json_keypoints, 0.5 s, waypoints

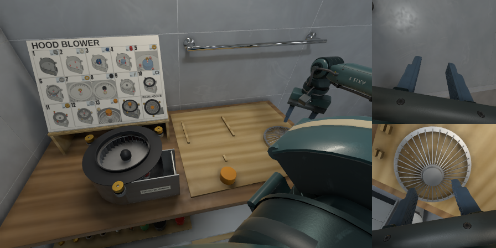R 208 -687 914, 1 1 -100, 96 28 1, 56. L -144 375 396, -42 -9 -90, -75 59 29, 41. Base. Head -40 40. Camera 95 -54 1315, 59 -49 -64, -64 -77 0
{"right": {"points": [206.9, -688.3, 1034.3, 171.4, -698.0, 913.9, 244.4, -676.6, 914.7]}, "left": {"points": [-93.4, 386.7, 504.0, -167.1, 393.4, 404.7, -121.3, 357.2, 387.0]}, "base": [0.0, 0.0, 0.000], "head": [-0.690, 0.697]}

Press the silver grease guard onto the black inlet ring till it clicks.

{"right": {"points": [205.2, -687.0, 1007.2, 169.7, -697.2, 886.9, 242.7, -675.9, 887.6]}, "left": {"points": [-93.3, 386.7, 503.8, -167.0, 393.4, 404.6, -121.3, 357.1, 386.9]}, "base": [-0.2, 0.1, 0.000]}
